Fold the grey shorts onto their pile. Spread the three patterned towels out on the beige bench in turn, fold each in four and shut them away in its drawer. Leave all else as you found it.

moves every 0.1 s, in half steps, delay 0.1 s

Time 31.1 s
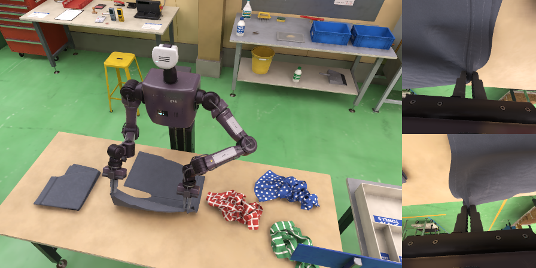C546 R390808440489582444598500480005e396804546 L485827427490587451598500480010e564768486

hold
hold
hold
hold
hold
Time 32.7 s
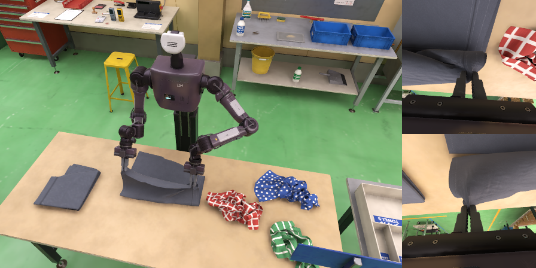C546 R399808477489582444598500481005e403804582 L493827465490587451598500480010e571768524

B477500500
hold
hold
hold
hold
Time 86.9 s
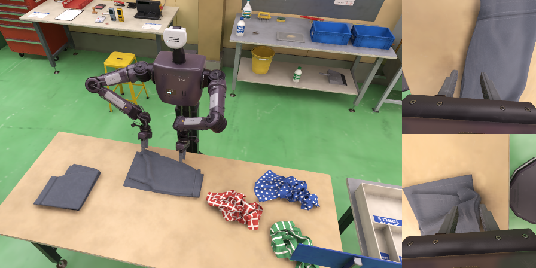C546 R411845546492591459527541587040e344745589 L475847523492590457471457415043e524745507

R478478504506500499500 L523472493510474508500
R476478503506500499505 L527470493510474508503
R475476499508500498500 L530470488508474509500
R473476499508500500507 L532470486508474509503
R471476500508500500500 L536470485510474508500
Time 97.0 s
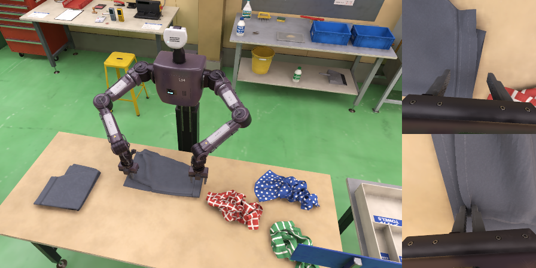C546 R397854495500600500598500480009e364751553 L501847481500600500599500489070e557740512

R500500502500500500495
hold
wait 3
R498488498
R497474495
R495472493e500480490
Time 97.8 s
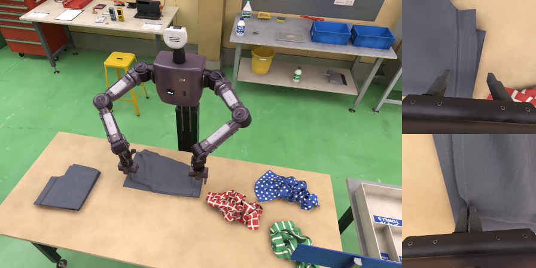C546 R396852494501600500598499480003e364751553 L501847481500600500599500489070e557740512

R493476493e502484489
R492482491
R489488488
R489494484499500496500
R488498478498500490500
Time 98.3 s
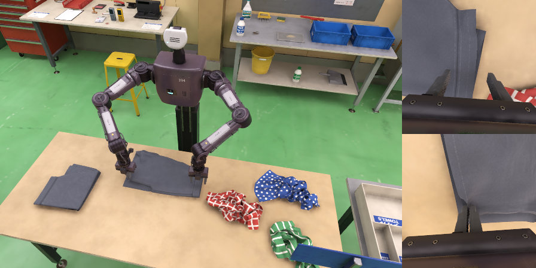C546 R394847491502600500598498480003e363748552 L501847481500600500599500489070e558741512

R483500475498500488500
R482502473496500489500
R486504478496500489500
R489508486498500488500
R495516493498500490500
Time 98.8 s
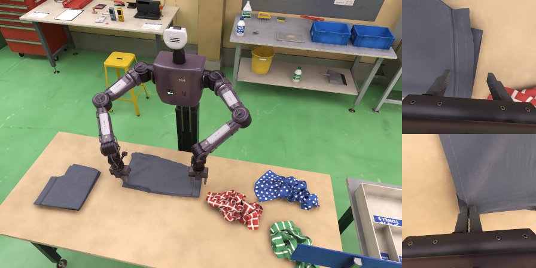C546 R390849484512599497597488480003e364749552 L501847481500600500599500489070e558741512

R500520500496500493500
R500514502
R500504502500502498500
hold
hold
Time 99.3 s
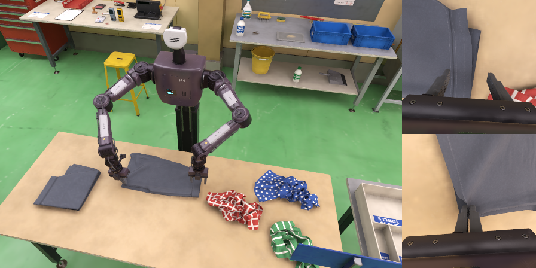C546 R389852483517598496596483480003e365751552 L501847481500600500599500489070e558741512

R501498504500500500512
hold
hold
R500498502
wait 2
R500498502500500500515
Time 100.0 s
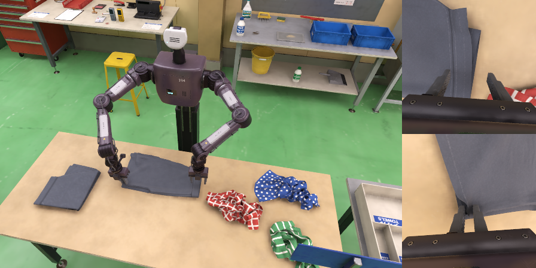C546 R389852484517598497596483480015e364751552 L501847481500600500599500489070e558741512

R498496502
R497492505500500500517
R485466509501500504500
R472442514500500508507
R463438520498500511500
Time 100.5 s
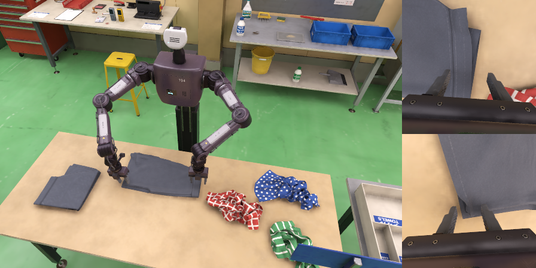C546 R387847484515599497597484480050e361747554 L501847481500600500599500489070e558741512

R457444529496500513505
R450450538496500513500e465468540
R447456549496500513504e464470546
R443462560496500513500e463476558
R443470562496500513500e466480564
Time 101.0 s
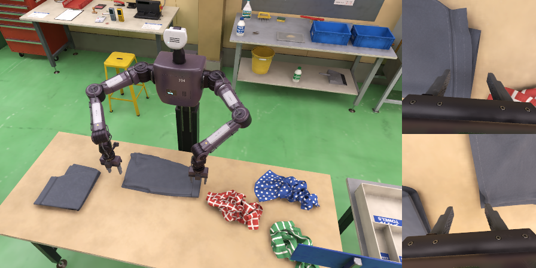C546 R375834493504600494598494480059e352741565 L501847481500600500599500489070e558741512

R463484542498500509500
hold
R502498500
hold
hold
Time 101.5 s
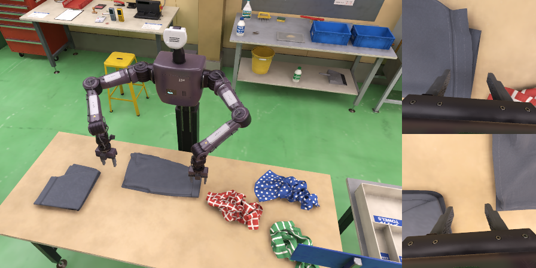C546 R367830501498600492598500480059e347738574 L501847481500600500599500489070e557741512

hold
hold
R501498504
hold
hold
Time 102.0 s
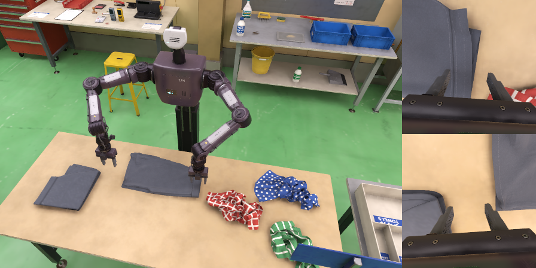C546 R367830501498600492598500480059e347738574 L501847481500600500599500489070e557741512

hold
L495510505501500504500
L489520508502502508500
L489524508502502510500
L493520505502502508500e498506500
L498516502
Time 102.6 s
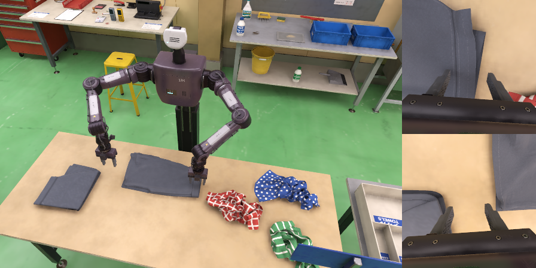C546 R367830501498600492598500480059e347738574 L499851482495600502599506488070e558743513

L500514500498500502500
L500512502
L503510504
hold
hold
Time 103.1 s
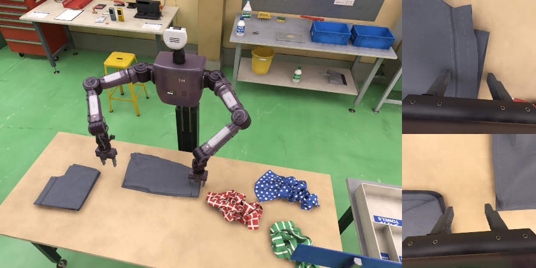C546 R367830501498600492598500480059e347738574 L498854482493600501599507488070e557744513

R502498502
hold
L500502502500500500486
L498502502
L496502503500500500472
L495502503
L493502505500502502460
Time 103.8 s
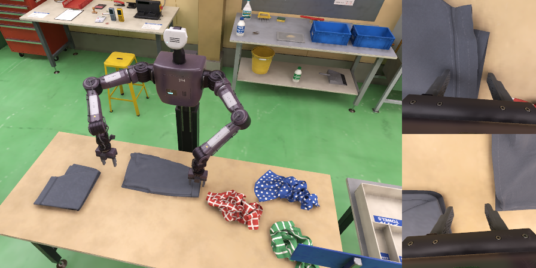C546 R367830501498600492598500480059e347738574 L498855482493600501599507488067e557744513

L495502505500500500468
L499502504502500498490
L501504504502500498490
L498504502500500500490
L496504503500500500490
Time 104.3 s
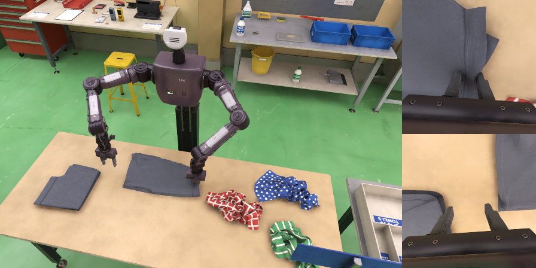C546 R367830501498600492598500480059e347738574 L496854482493600501599507487029e556745512

L497504505500500500490
L501504504500500498490
L501504504500500498490
L501504504500500500490
L501506504500500500490
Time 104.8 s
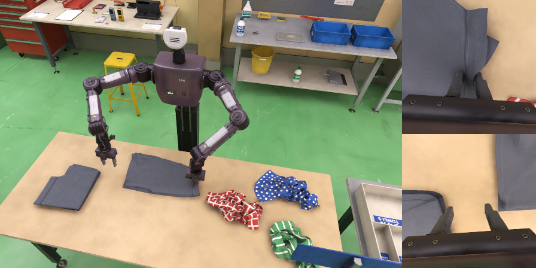C546 R367830501498600492598500480059e347738574 L495854483493600501599507487018e555745512

L505506503502500500494
L505506503502500500494
L505506503500500498493
L505506503500500498493
L505506503500500500493
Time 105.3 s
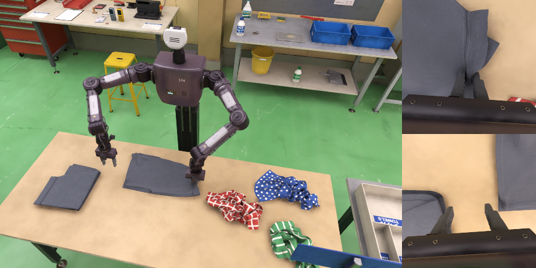C546 R367830501498600492598500480059e347738574 L494854483493600501599507487011e555745512

hold
hold
hold
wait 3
R477490517 L501486504499500496500
R453482530 L493466505499500494500
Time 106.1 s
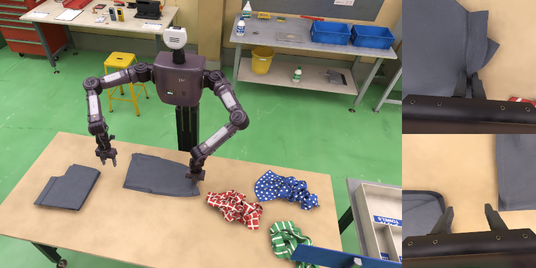C546 R366830502498600492598500480059e347738576 L494854483493600501599507487009e555744512

R446480535 L485454505498500492500
R446482537 L481450508498500492500e477476488
R448484537 L477450507499500494500e473476487
R450488536 L477452507499500494500e471480487
R452490538498500500500 L475454507499500494500e469480488
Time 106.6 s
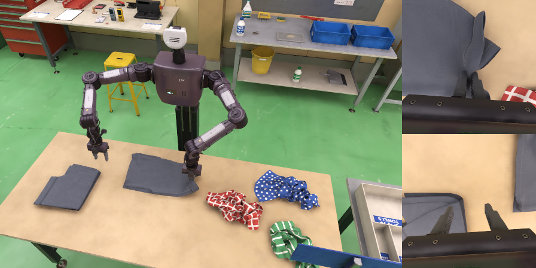C546 R352826510498600492598500480059e344735586 L490843484499600500599501487009e552739510

R454488538494500501500 L473452505498500492500
R456490537494500501500 L469452508498500490500
R457492539494500501500 L463454511498500492500
R459492539494500501500e496498523 L461454510498500492500e440464487
R459492541494500501500 L459454510498500490500e431444489
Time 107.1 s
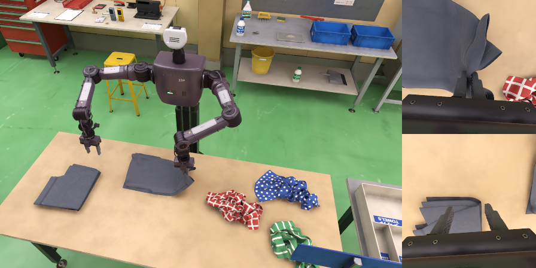C546 R339824520498599487598499480059e342733600 L481830486506600498599494487009e542734507

R461494540494500501500 L455454511498500490500e422442495
R465496540495500503500 L456458513498500492500e427446502
R480496524 L473474507499500496500e454468503
L495490503
R506498499500500500500
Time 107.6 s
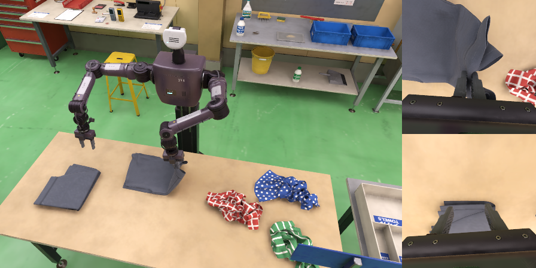C546 R329823530497598483598500480059e342732611 L469819488513599497598486487008e526720506

hold
hold
hold
L499498504
R501500504
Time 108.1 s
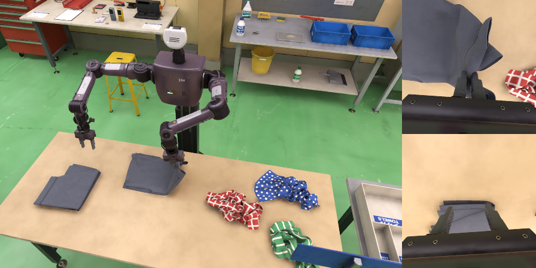C546 R329823529497598483598500480059e342732611 L470819488513599497598487487008e526720506

L502498502
hold
hold
hold
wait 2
L487492507
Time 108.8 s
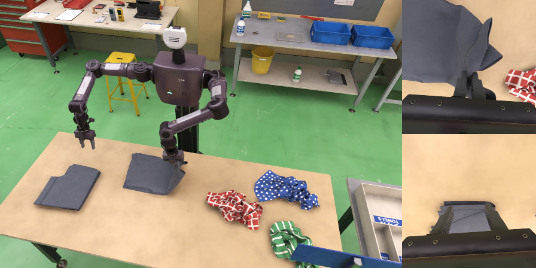C546 R329823529497598483598500480059e342732611 L469819488513599497598487487008e526720506

L473486509e466484505
L467482511e454478507
L472484512e460486506
L485490509e476496503
Le492498502
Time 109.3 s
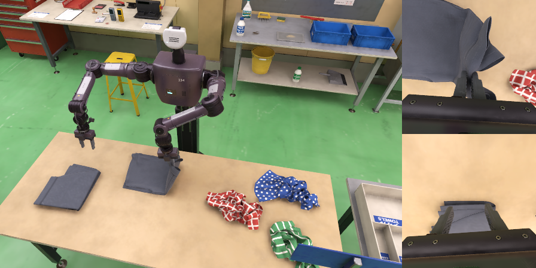C546 R328823530497598483598500480059e342732611 L462816490514599497598486487008e519716507

hold
hold
hold
L500498502
hold
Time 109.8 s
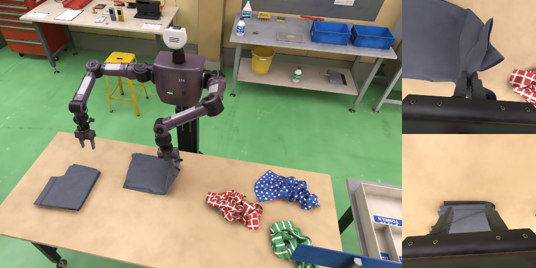C546 R329823529497598483598500480059e342732611 L462816490513599497598487487008e519716507

hold
hold
hold
B500498500
B500491500
B500481500
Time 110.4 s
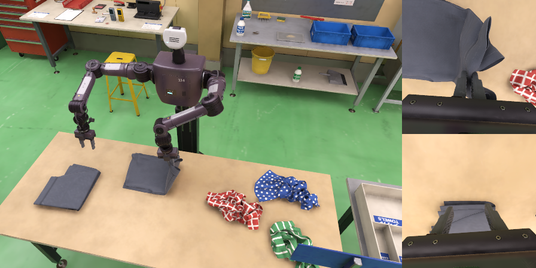C546 R329823529497598483598500480059e342732611 L462816490513599497598487487008e518716507

B500470499
R494502503 L494498503500500498500 B500461499
B499455499
L497498505 B499452499
B500451499
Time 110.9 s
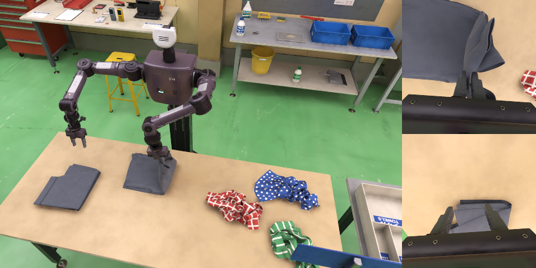C546 R311823533497598483598500480059e325732615 L445816493514599497598486487008e501716511

B500452499
B500456499
B500463499
B500471499
B500480500
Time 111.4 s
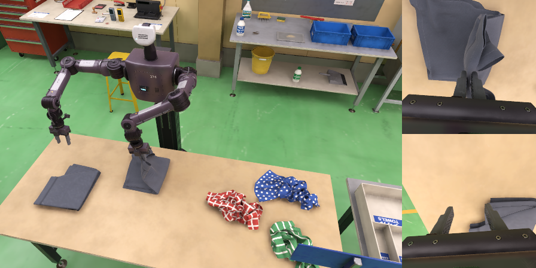C546 R284823539497598483598499480059e298732621 L417816499514599497598486487008e473716516

B500490500
hold
hold
hold
L498498502
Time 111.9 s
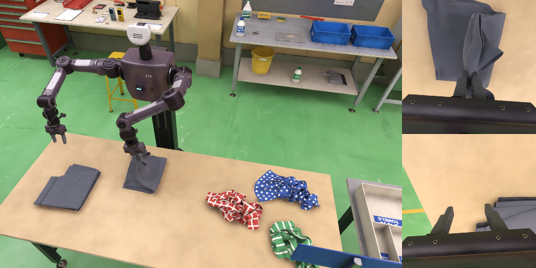C546 R282823540496598483598500480059e295732622 L415816500513599497598486487008e471716516

hold
hold
hold
hold
hold
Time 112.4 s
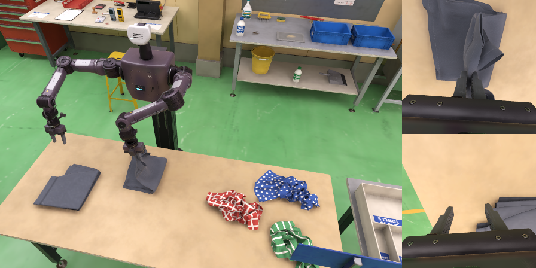C546 R281823540497598483598500479059e295732622 L414816500514599497598486486008e470716516

R502498502
hold
hold
hold
hold
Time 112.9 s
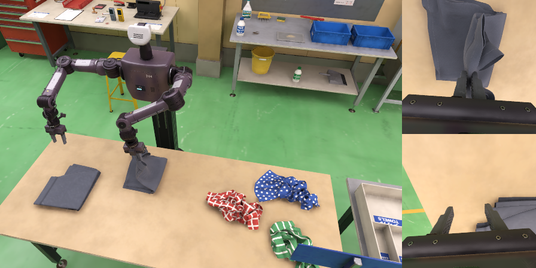C546 R281823540497598483598500480059e295732622 L414816500514599497598486487008e470716516

hold
L489512506500500498500
L478524511499500496500
L474530513499500496500
L476530511499500496500
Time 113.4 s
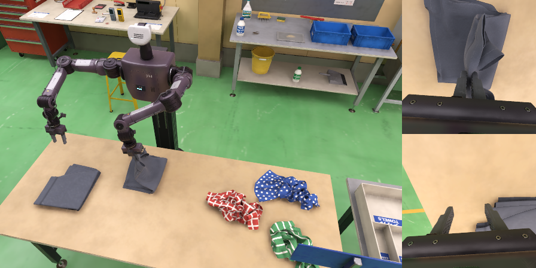C546 R281823540497598483598500480059e295732622 L410821501516599497598484487008e464719517

L478530511497500496500e456534507
L478532511497500496500e459534508
L480532512499500496500e457532511
L480532510499500496500
L480532510
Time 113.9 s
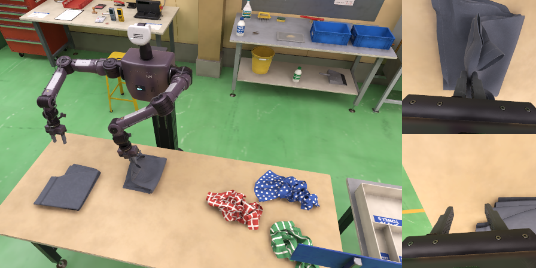C546 R281823540497598483598500480059e295732622 L404829504520598496597480487008e456726519

L480532510500500498500
L481532508499500496500
L483534508
L483534508498500498500
L485536507497500496500
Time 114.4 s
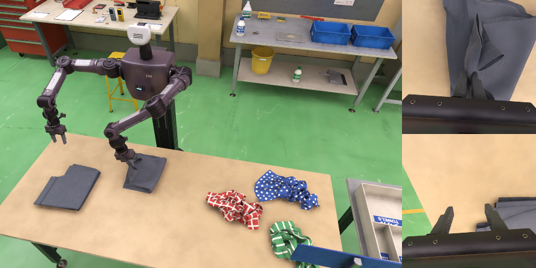C546 R281823540497598483598500480059e295732622 L398839505523597496596477487008e446734523

L486536509
L487532509500500498500e468542525
L493520506
hold
hold
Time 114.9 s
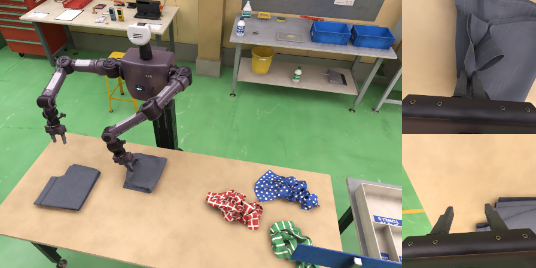C546 R281823540497598483598500480059e295732622 L394847507525597495596475487008e438743528

hold
hold
L504498501
L506500501
L506500501
hold
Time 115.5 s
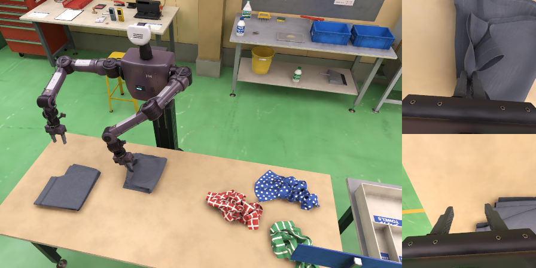C546 R281823540497598483598500480059e295732622 L394847507525597495596475487008e439743528

hold
hold
L500506502500500500506
L496512503501500504516
L495510505501500506500
L495504505502500508526
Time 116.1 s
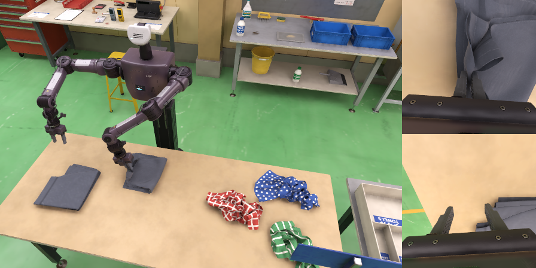C546 R281823540497598483598500480059e295732622 L393849507523597495596477487015e439744528

L495500503502500510500
L493498504502500510500
L487500505502500510500
L481500508502500512500
L475500509502500512500e504518501
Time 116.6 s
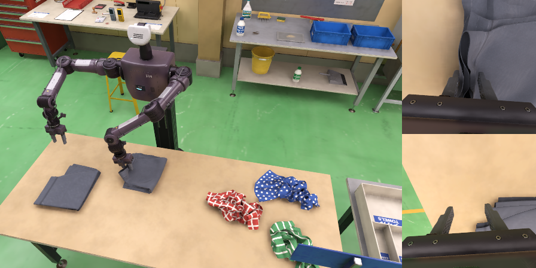C546 R281823540497598483598500480059e295732622 L390850507516599497598484487034e442744526

L471500508502500512500e503524505
L471500508500500512500
L471500510500500512500
L477498509502500510500
L485492505502500512509e509510496
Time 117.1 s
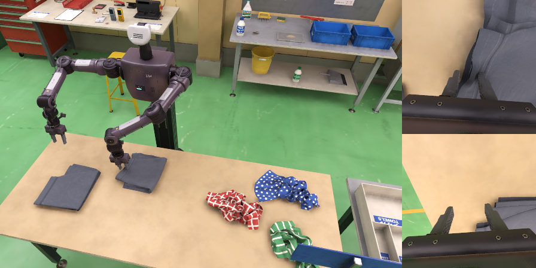C546 R281823540497598483598500480059e295732622 L382850509505600499599495487034e444747526

L494468501502502512500e532506485
L505442497502504512516e540490475
L511424494502504512500
L515422495502504510518
L517440494501502506500
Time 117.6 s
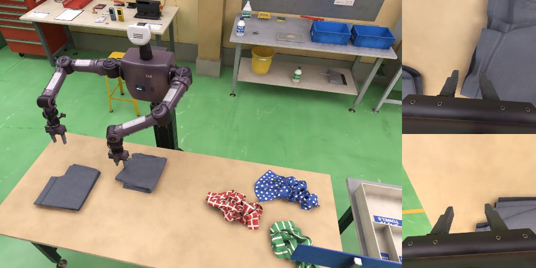C546 R281823540497598483598500480059e295732622 L381839509494600501599506484047e454745521

L521464492500500502503
L525476491
L530478488500502500503
L534478487
L538480486500500500503
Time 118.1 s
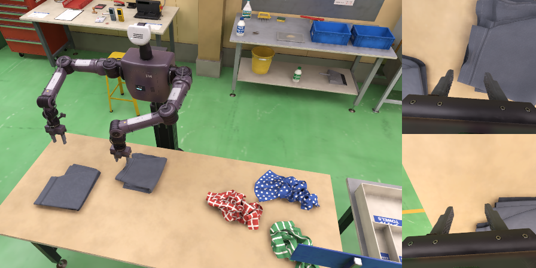C546 R281823540497598483598500480059e295732622 L386828506491600501598509483058e463740517

L542482485
L546482484500502500500
L547482482
L551484481500500500505e540482496
L555486481e536468495
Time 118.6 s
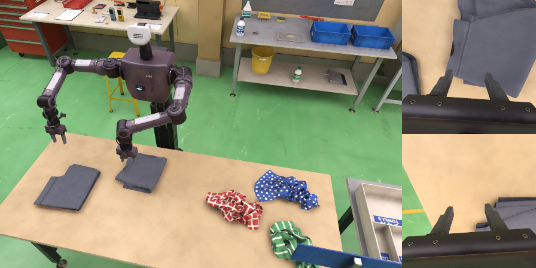C546 R281823540497598483598500480059e295732622 L398823501491600501598509482061e474738515

L559486478500502500503e540470498
L564488475e545478499
L569490476
L572490473
L574492473500500500505
